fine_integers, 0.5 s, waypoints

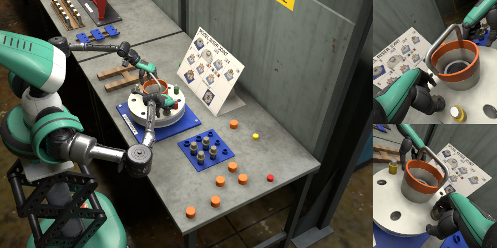R 531 -40 953, 1 14 -99, 85 52 8, 26, tips 16 19 125, 17 76 126, 7 44 74, -10 40 66, -21 39 60. L 565 167 957, 0 -14 -99, -86 50 -7, 26, tips 20 -19 125, 15 -75 125, 7 -43 74, -10 -40 66, -22 -39 60. Base. Camera -24 -1309 2220, 34 63 -70, 88 -48 -1
53145,-3959,95316,-14964,-26861,-1869,2615,1556,1887,12469,1722,7644,12603,671,4359,7402,-973,4025,6600,-2148,3902,5990,56548,16656,95739,15264,-26554,1855,2551,2004,-1860,12490,1532,-7506,12549,651,-4317,7407,-985,-4010,6581,-2154,-3914,5957,0,0,0

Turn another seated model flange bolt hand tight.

55008,-6486,95175,-15084,-26833,-1787,2337,1565,1893,12417,1480,6927,12465,669,4384,7338,-976,4033,6581,-2130,3898,5995,57913,19446,95692,15289,-26569,1868,2265,1148,-2239,12380,1533,-7507,12547,651,-4312,7369,-986,-4009,6588,-2138,-3909,5926,46,48,-11
